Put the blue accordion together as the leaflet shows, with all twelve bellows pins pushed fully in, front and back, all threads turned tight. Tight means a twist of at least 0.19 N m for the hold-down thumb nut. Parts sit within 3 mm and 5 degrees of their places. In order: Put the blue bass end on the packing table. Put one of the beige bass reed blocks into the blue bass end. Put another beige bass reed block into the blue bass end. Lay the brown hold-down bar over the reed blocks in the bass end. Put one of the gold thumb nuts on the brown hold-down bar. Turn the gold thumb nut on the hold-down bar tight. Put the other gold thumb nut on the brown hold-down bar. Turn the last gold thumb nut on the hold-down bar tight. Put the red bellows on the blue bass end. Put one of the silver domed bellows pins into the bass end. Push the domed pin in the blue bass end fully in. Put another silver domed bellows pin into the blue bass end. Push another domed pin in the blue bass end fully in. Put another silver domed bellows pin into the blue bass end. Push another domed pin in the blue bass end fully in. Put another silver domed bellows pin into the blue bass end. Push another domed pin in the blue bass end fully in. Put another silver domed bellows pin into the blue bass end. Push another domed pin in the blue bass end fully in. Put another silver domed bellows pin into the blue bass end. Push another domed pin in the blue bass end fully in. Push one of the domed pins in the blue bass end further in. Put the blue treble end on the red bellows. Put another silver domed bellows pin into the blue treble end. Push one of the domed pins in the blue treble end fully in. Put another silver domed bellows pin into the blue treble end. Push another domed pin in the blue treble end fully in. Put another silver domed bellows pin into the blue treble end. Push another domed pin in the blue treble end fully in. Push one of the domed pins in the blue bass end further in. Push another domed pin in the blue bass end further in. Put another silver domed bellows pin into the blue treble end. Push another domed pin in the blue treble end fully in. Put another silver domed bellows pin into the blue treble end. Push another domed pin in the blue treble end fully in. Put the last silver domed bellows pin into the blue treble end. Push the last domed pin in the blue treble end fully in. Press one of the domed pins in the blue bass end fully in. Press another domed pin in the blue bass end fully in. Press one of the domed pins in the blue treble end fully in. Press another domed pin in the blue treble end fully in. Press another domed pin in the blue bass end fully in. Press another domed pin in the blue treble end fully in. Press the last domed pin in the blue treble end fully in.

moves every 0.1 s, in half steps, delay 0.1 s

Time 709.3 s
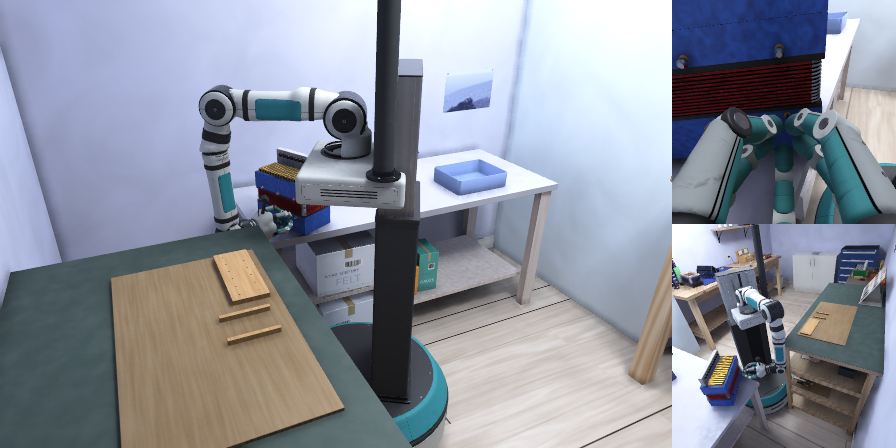C526 R453690656565517574528585456016t500484647i515495647m510513647r491513646l485495647e416578610

R497500510503492500500
R495498507504492498500
R494498508502492497500
R499500509501494498500
R503500510
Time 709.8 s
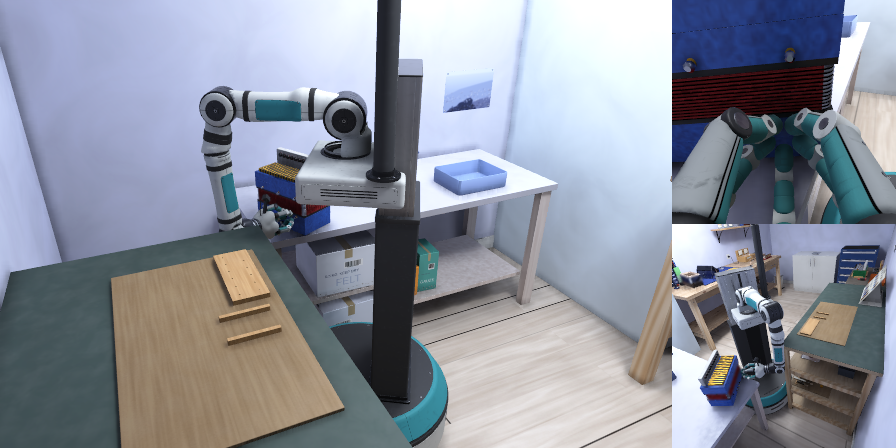C526 R452690659560514578532586459016t500484647i515495647m510513647r491513646l485495647e416580610

R507498510500498500500
R511498513
R511500513
R509500509
hold
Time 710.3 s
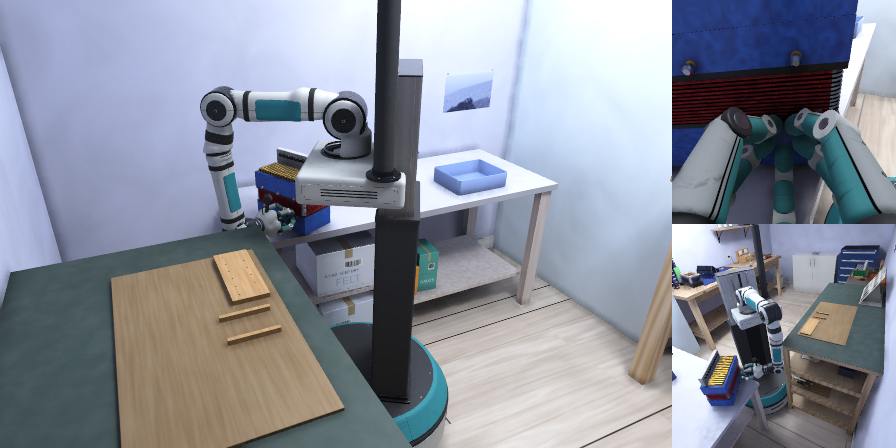C526 R453691662560514579533586460016t500484647i515495647m510513647r491513646l485495647e416580612

R503498502
hold
Rm500501500
hold
hold
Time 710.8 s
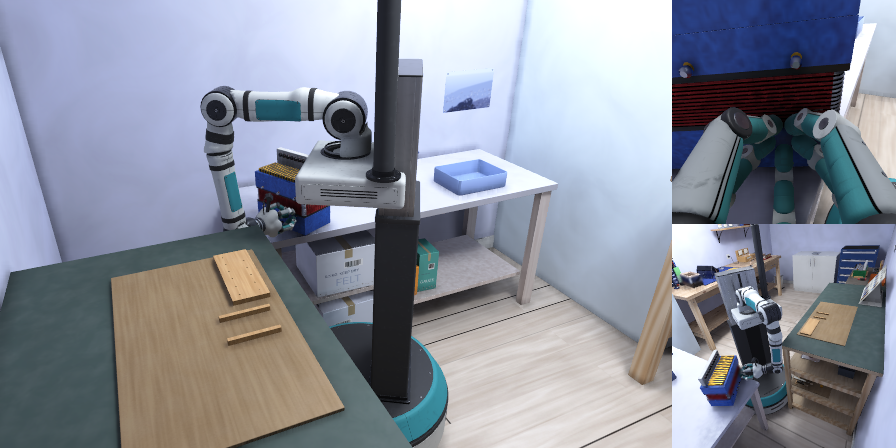C526 R454690662560514579533586460015t500484647i515495647m509512646r491513646l485495647e416580613

hold
hold
hold
R503500502
Rm501501501
